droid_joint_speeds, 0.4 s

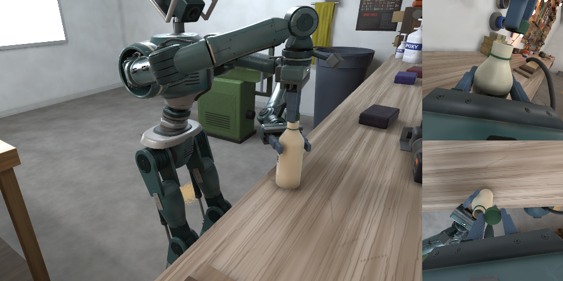R joints 103 30 -83 65 -85 106 -153, 563 -209 222, 0 2 -100, 17 -98 -2, 34. L joints 85 5 -112 84 149 40 125, 564 -185 121, 69 -73 -2, -73 -69 1, 65. Torso joints 461. Camera 808 -880 460, -54 74 -41, 81 58 -2

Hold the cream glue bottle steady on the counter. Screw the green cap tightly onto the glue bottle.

[0.00, -0.14, -0.02, 0.05, 0.06, -0.04, -0.03, 1.00, 0.00, 0.00, 0.00, 0.00, 0.00, 0.00, 0.00, 0.50, -0.002]
